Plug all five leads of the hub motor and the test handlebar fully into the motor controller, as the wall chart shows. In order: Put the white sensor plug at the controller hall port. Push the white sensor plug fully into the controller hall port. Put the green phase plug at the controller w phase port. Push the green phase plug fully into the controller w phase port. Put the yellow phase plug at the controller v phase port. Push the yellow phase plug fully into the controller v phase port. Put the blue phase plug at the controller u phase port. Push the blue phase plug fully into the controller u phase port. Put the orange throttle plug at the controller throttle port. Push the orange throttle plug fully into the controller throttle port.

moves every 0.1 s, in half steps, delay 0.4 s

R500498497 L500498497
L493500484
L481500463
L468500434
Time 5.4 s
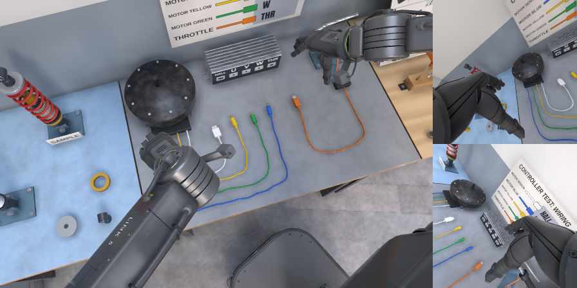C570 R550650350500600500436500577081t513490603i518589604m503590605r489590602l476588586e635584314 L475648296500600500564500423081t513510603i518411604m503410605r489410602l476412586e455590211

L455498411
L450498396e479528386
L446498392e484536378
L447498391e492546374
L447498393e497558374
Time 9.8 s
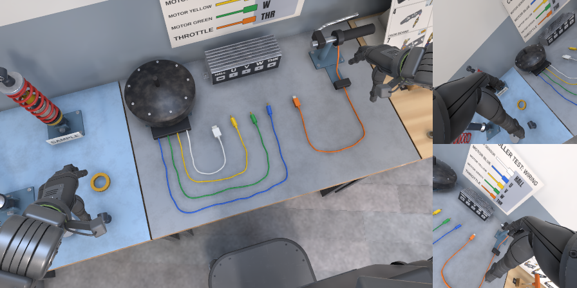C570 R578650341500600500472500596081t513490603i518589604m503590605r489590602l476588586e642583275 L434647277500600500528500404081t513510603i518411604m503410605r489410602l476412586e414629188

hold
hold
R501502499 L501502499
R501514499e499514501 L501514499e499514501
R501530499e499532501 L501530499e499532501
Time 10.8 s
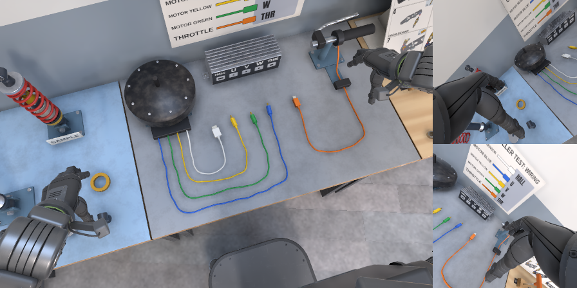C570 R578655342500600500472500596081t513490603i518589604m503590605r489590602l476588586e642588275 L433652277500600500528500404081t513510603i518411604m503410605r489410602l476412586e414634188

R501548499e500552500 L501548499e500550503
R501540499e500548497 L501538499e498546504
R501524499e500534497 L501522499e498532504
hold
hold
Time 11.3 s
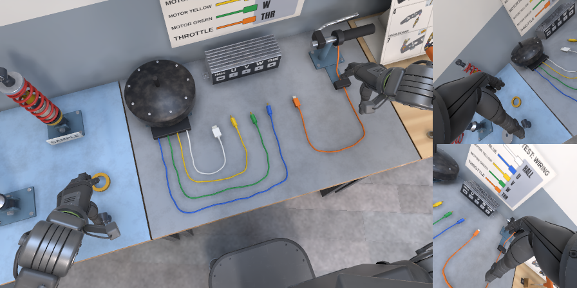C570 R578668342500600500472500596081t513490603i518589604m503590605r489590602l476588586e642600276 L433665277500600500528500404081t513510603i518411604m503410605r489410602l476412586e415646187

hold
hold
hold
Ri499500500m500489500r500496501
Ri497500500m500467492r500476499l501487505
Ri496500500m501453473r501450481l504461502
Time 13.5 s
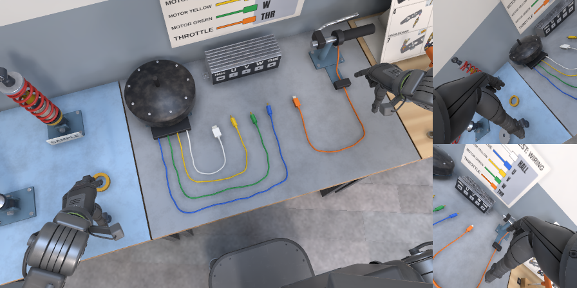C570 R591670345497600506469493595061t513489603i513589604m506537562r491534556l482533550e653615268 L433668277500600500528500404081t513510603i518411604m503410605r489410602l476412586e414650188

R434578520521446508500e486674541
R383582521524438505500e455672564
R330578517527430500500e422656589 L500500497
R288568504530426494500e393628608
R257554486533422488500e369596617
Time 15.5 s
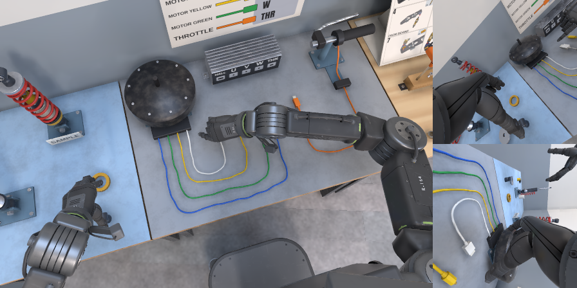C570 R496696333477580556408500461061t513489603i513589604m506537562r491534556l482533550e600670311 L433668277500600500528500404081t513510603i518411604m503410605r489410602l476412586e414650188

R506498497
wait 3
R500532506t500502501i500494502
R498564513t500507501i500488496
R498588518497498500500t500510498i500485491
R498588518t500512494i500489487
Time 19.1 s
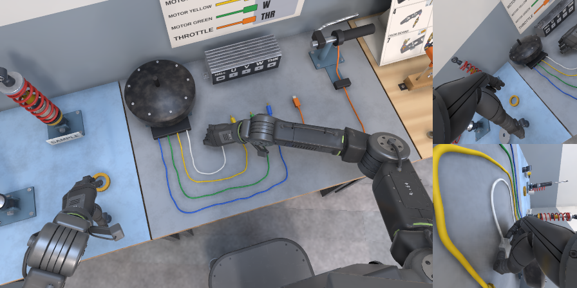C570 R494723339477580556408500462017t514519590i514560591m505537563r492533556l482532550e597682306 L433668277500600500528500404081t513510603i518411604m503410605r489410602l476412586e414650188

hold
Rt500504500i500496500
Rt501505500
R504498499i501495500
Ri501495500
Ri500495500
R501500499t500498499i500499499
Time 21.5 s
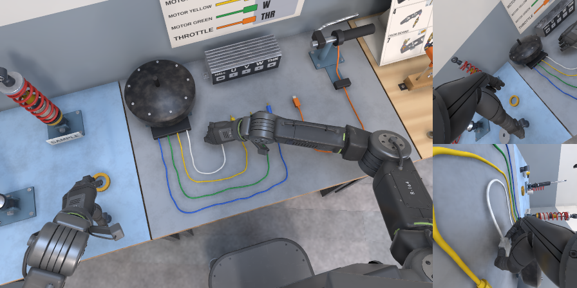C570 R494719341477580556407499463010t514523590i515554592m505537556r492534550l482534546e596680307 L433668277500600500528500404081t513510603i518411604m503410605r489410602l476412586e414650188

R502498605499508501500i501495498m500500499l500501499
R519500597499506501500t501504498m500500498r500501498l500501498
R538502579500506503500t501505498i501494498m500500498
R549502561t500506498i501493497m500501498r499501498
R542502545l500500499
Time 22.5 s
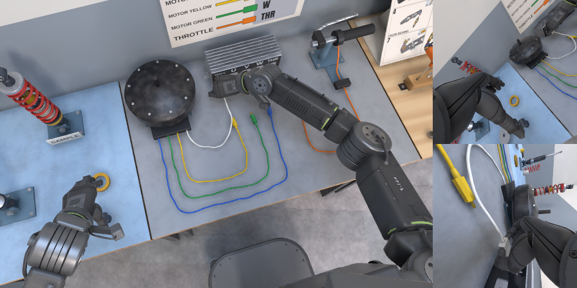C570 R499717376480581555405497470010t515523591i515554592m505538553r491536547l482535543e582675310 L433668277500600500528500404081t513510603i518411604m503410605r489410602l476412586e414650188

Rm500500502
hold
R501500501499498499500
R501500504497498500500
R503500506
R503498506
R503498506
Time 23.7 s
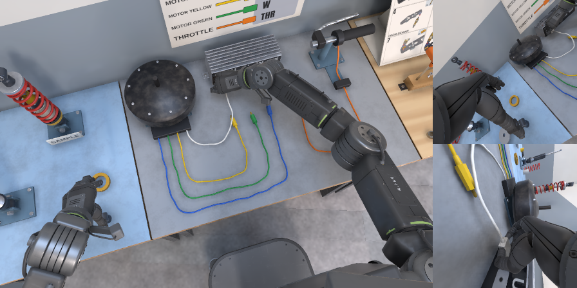C570 R500718379480582554405497469010t515523590i515554592m505537556r491535550l482534545e579674310 L433668277500600500528500404081t513510603i518411604m503410605r489410602l476412586e414650188

Rt500503499m500500499
Rt500506498i502493497
R501498501t500513494i502487493
R501498504t501520490i503481488r500501499l500501499
R503498506t502522488i505479487m500500499r500501498
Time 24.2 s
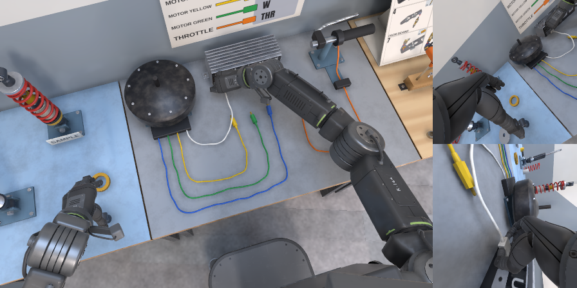C570 R499718379480582554405497469010t515523590i515554591m505537556r491535550l482534545e578674309 L433668277500600500528500404081t513510603i518411604m503410605r489410602l476412586e414650188

R501498507t502523487m500500498l500501499
R501500510i504479486l500500499
Rr500500499l500500499
R501500510i505478486
hold
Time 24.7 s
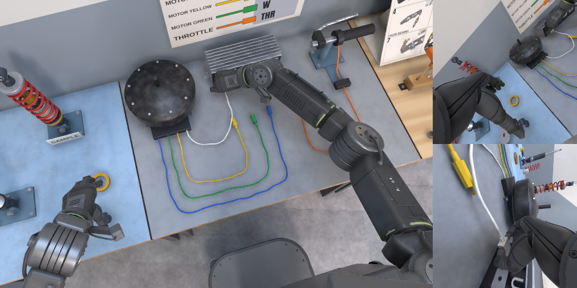C570 R499717379480582554405497469010t516524590i515554591m505537555r491536548l482535544e577673309 L433668276500600500528500404081t513510603i518411604m503410605r489410602l476412586e414650188

hold
hold
R503498500
R504498496t498518491i504481489m500501499r500501499
R505500490t497515493i503484491
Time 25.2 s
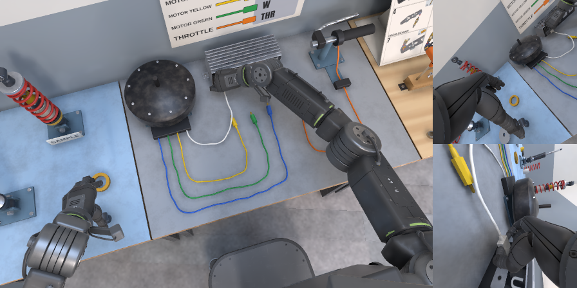C570 R499718380480582554405497469009t518524590i515554592m505537553r491536547l482535543e575673309 L433668276500600500528500404081t513510603i518411604m503410605r489410602l476412586e414650188

R506500486t497512494i503486492
R505500485t497511495i502487493
R505498490t498506497i502491496
Rt499503498i502494497
Ri501495498m500499501r500500501
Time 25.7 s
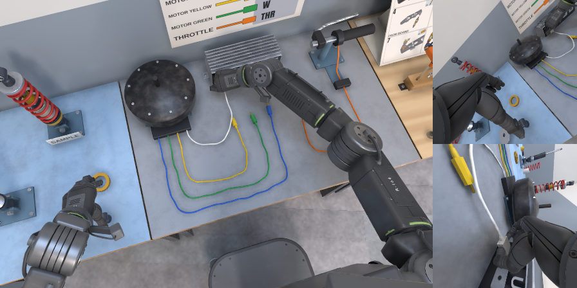C570 R499718379480582554405497469010t516524591i515554592m505538552r492536547l482535543e578674309 L433668277500600500528500404081t513510603i518411604m503410605r489410602l476412586e414650188

Rr500499501
Rm500499502r500499502l501500501
R501498499496504498500t500502499m500500502
R501498499489506497500l500500501
R501498501m500500501
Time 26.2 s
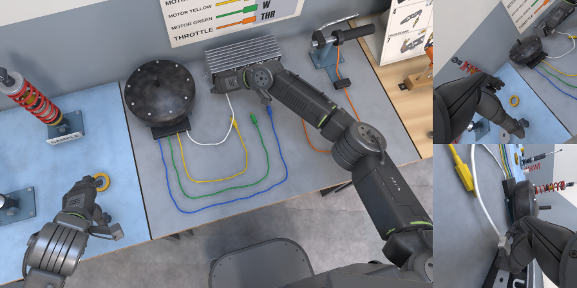C570 R500718378480582554405497469010t514524590i515554592m505538553r492536547l482535543e579674310 L433668277500600500528500404081t513510603i518411604m503410605r489410602l476412586e414650188

R501498504l500499501
hold
R499496501
R500496500
hold
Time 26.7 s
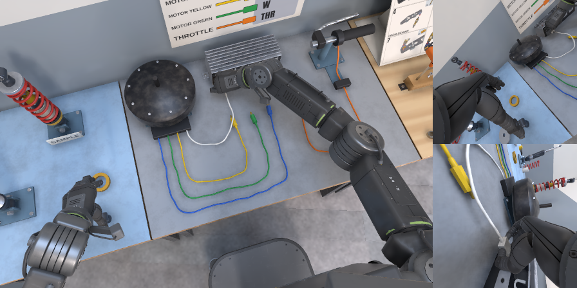C570 R500718378483585550404497472010t514523591i515554592m505537555r492535549l482535544e577673310 L433668277500600500528500404081t513510603i518411604m503410605r489410602l476412586e414650188

R503496500t500504499
R506498500l500501500
Rt499505498i501494497m500500499r500500499l500501499
R506502500t499506498i501493497m500501498
Rt500507497r500501498l500501499
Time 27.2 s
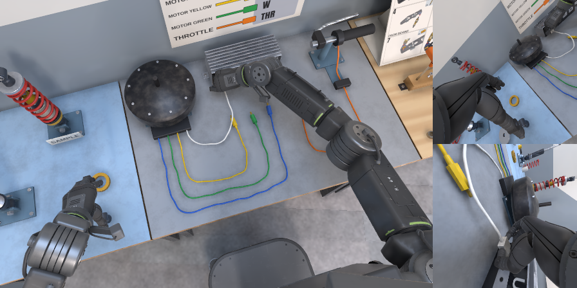C570 R499718379483585550404497472010t514523591i515554592m505537555r492535549l482534545e576672310 L433668277500600500528500404081t513510603i518411604m503410605r489410602l476412586e414650188

R503502500i501492496
R501500499m500500499l500500499
R500500497
R501498499
Rt500504499i501494498
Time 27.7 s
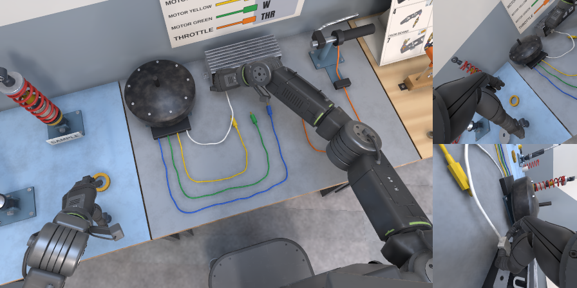C570 R500718379483585550404497472010t514523591i515554592m505538553r492536548l481535544e576672309 L433668277500600500528500404081t513510603i518411604m503410605r489410602l476412586e414650188

Rt500502499i501496498m500500501r500500501
Rt500504498i501495498r500499501l501500501
R503498500
Rt500503499i501496499m500499501r500499501
Ri501495498
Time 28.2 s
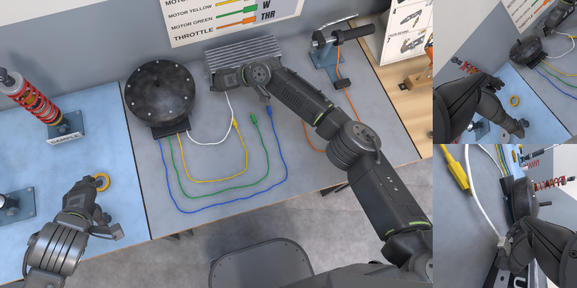C570 R499718379483585550404497472010t514523591i515554592m505538553r492536547l481535543e576672309 L433668277500600500528500404081t513510603i518411604m503410605r489410602l476412586e414650188

Rt500506498i501493497m500500501l500499501
R501498501t501512495i502488494m500500501
R501498504t501518491i503482489
R500498506t502523487i504478485m500500499r500501499l500501499
R500498506
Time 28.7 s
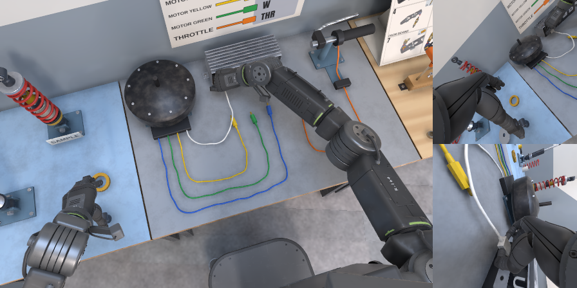C570 R499718379483585550404497472010t514523591i515554592m505537554r492535549l482535544e576672309 L433668277500600500528500404081t513510603i518411604m503410605r489410602l476412586e414650188

R500498508m500501498
Rr500500499
R501500507500502500500
hold
hold
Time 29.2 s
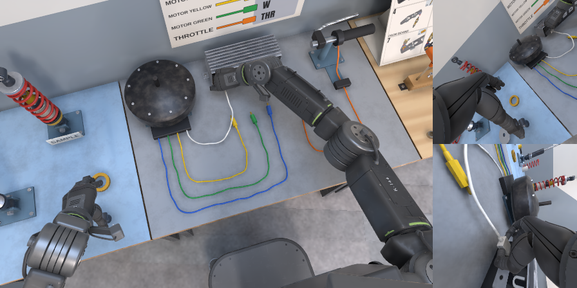C570 R499718380483585550404497472010t515523591i516553592m505537554r492536548l482535543e573672309 L433668276500600500528500404081t513510603i518411604m503410605r489410602l476412586e414650188

hold
R504500504t500513495i502488494
R504498502t499500500i500499500
R504498499t499499500i499501500
R504498496t499498500i499502500
R504498493t500497500i500502500
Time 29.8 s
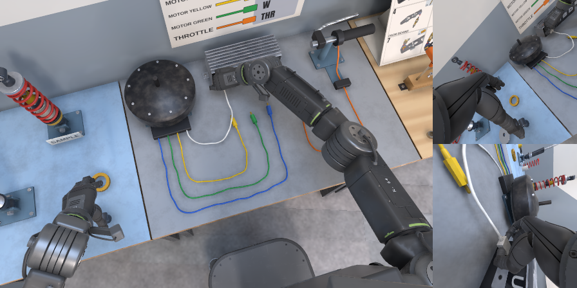C570 R499718380483585551404497472010t516524591i516553592m505538553r492536547l482535543e573671309 L433668276500600500528500404081t513510603i518411604m503410605r489410602l476412586e414650188

R505498490500500500500t500497500i500502500
R506496483513500502500i500502500
R509496475525498504500t499500500i499502500m500499502r500500501l500500501e568518502
R511498468532498505500m500499505l500500502
R511500465534496507500t498503500i499496500m500499509r500498508l501498507
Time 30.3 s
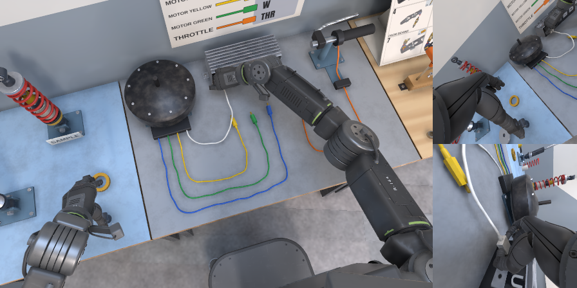C570 R499717380483585551404497472014t516521591i516556592m505538553r492536547l482535543e575672310 L433668277500600500528500404081t513510603i518411604m503410605r489410602l476412586e414650188

R507502475t499506500i500494500l501498506
R503500489511498503500
R500500500i500497500
R500500506
R498498510t500501500
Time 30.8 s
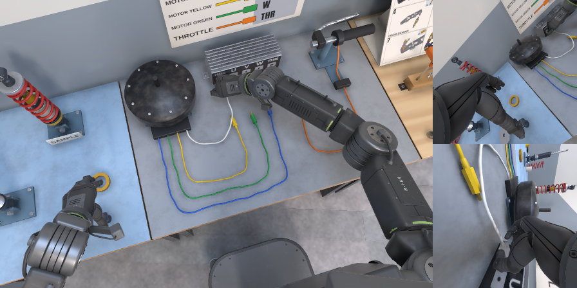C570 R501717375480573566404500471012t514521591i514556592m505537560r492534552l482533548e590676309 L433668277500600500528500404081t513510603i518411604m503410605r489410602l476412586e414650188

R500498511t500498499i500498499
R498498513t500503498i501494497m500500499r500500499l500500499
R499498517t501507496i502491495m500500497r500500497l500500498
R499500520t500508497
R499500520i501495499m500500497r500500498l501500498
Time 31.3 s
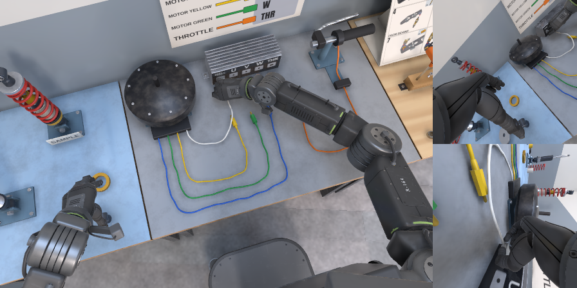C570 R500717376480571567404500471005t515526591i515552592m505537562r492534555l482533550e588676309 L433668277500600500528500404081t513510603i518411604m503410605r489410602l476412586e414650188

R499500517t499502500i500499502m500500497r500500498l501500498
Rt498500501i499500503r500500498
Rt498499502i499501503m500500497r500500498l500500498
Ri499501504r500500498l500500498
Rt498499502i499502504m500500499r499501499l500501499
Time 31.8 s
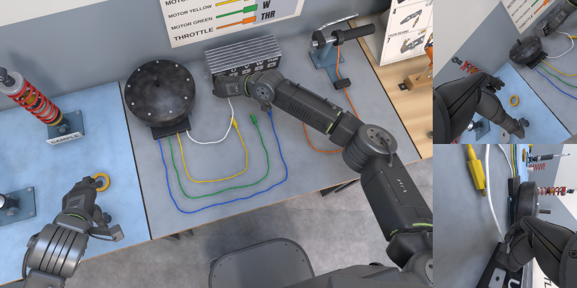C570 R500717378479571567404500470000t517531587i517544587m505537558r492534552l483533548e585676309 L433668276500600500528500404081t513510603i518411604m503410605r489410602l476412586e414650188

R503500509t498498502m500500501l500501500
R504500504m500500503r500501502l500500501
R504500496m500500503l500500502
R506500489m500500503r500500503l500499502
R506498483
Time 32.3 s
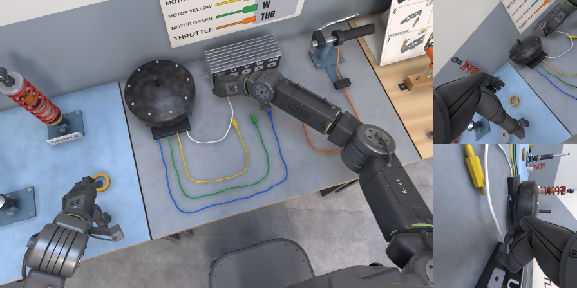C570 R499717378479571567404500471000t517530588i517543588m506537555r492534550l482534545e585676309 L433668276500600500528500404081t513510603i518411604m503410605r489410602l476412586e414650188

R509484481t499498501i499503501m500500502l500500501
R514466476t499496501i499507501m500500502r500500502l500500501
R527448464497498500500t500495501i499509500l500500501
R543442449494498500500i499508500m500500502l500500501e571474505
R557448435492498497500r500500501l500500501
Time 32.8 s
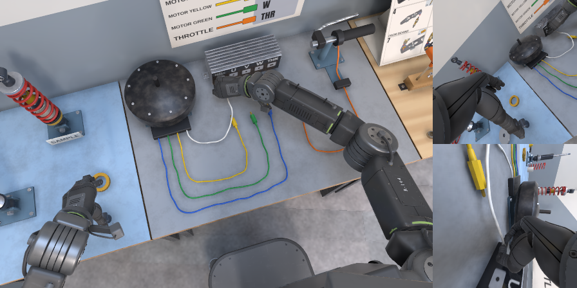C570 R500717377480571568404500471000t515529590i516546591m506537559r492534553l482533548e589676309 L433668277500600500528500404081t513510603i518411604m503410605r489410602l476412586e414650188

R568462426489498497500t500499500
R572480422489498497500
R572496422489498497500l501500501
R568512429489498497500
R559526437489498497500
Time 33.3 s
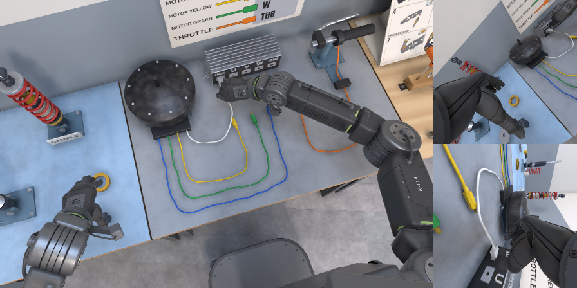C570 R508707367480573565405500470010t515524591i514556591m506537562r492534555l482533549e604672309 L433668277500600500528500404081t513510603i518411604m503410605r489410602l476412586e414650188

R543536455489498497500
R528538471
R515528486
R507514493
hold
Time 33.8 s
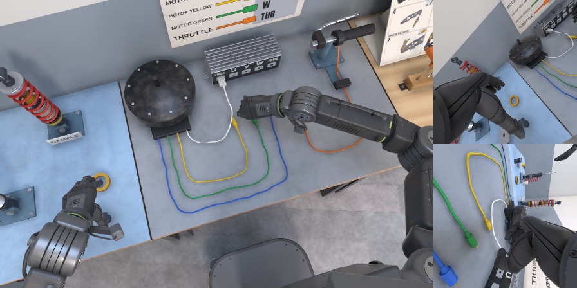C570 R522708351481578560405500469011t515523591i514556592m506537562r492534555l482533550e620672304 L433668277500600500528500404081t513510603i518411604m503410605r489410602l476412586e414650188

hold
hold
hold
hold
R499498499
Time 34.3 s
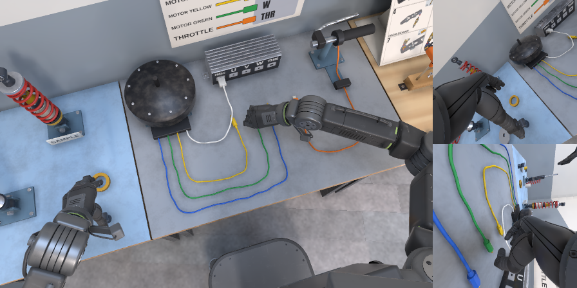C570 R524713349481580557405500469011t515523591i514556592m506537562r492534555l482533550e622674303 L433668277500600500528500404081t513510603i518411604m503410605r489410602l476412586e414650188

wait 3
R500520508500494500500
R497540514500490500500
R497552514
R497546508500496500500t500503500i500497500
R500534503t500505500i501495500
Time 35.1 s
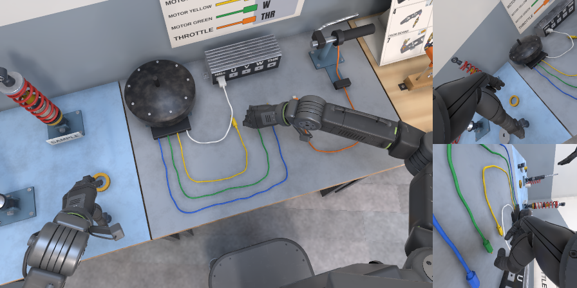C570 R524713349481580557405500468011t515523591i514556592m506537562r492534555l482533550e621674303 L433668277500600500528500404081t513510603i518411604m503410605r489410602l476412586e414650188

R501522499
Rt500501500i501495500
Rt500496500i500495500
Rt500498499i500499499
Rt500502498i500498498m500500499r500500499l500500499
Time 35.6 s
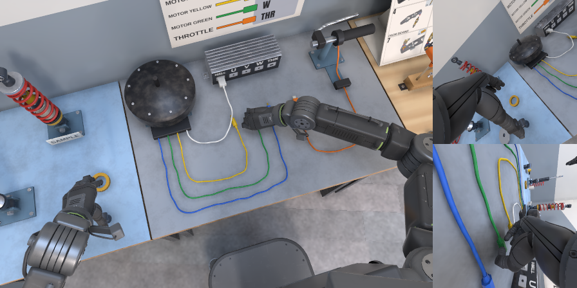C570 R523723351479580556407500464005t515527591i515552592m506537562r492534555l482533550e618677303 L433668277500600500528500404081t513510603i518411604m503410605r489410602l476412586e414650188

R503500500t501506497i501496497m500500497r500500497l500500498
Rt501505498i501496498
Rt500502500i500497499m500500497l501500498
Ri500498500m500500497r500500498l500500498
Rr500500498
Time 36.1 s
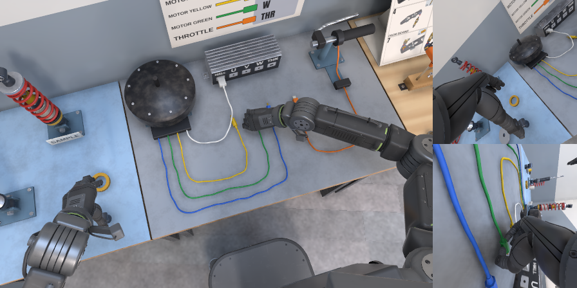C570 R523723351479580556407500464004t515526589i515549591m506537561r492534554l482533549e618677303 L433668277500600500528500404081t513510603i518411604m503410605r489410602l476412586e414650188

Rm500500498l500500498
Rt500503500i500497499r500501498l500501499
R501498499
R501492499
R501482501
R498468513499502501500
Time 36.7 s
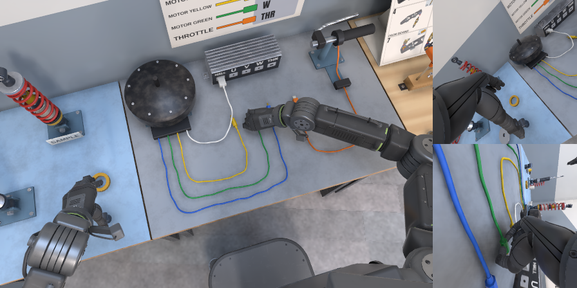C570 R523723351479580556407500464004t515527590i515549591m506537556r492534550l482533546e618677302 L433668277500600500528500404081t513510603i518411604m503410605r489410602l476412586e414650188

R496458531
R491466566499506501500
R488478599497506500500
R496492619496508501500i501496498
R511498621497508503500t501504498l500500499
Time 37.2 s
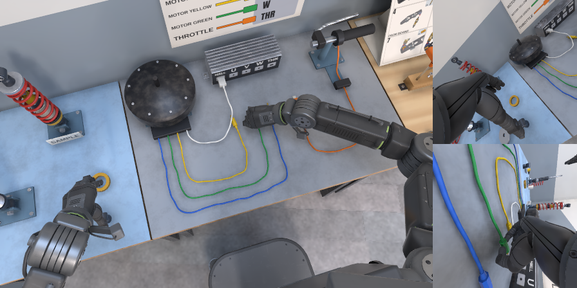C570 R523719353479580556406500465004t514527591i515549592m506537556r492535550l482534546e618676304 L433668277500600500528500404081t513510603i518411604m503410605r489410602l476412586e414650188

R536502600i501495498m500501499r500500499
R555502577501506501500t500505497i501494497m500501498r500501498l500501498
R553502554t500506498
R538502541t500507497i501493496m500500498
R519500523i501493497
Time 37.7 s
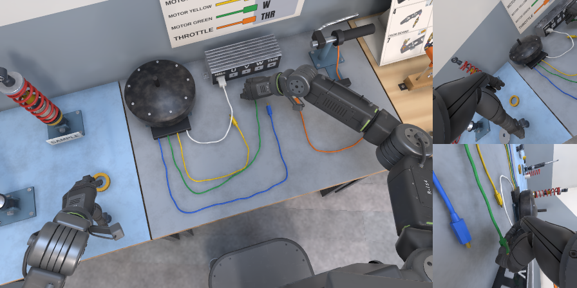C570 R523717377480582554405498469004t515527590i515549591m506537556r492535549l482534545e604675308 L433668277500600500528500404081t513510603i518411604m503410605r489410602l476412586e414650188

Rt500504498i501495498r499500499l500500499
Rt500502499i500497498r499500500l501500500
R503498500m500500502r500500501l501499501
Rr500499502
Rl500499501
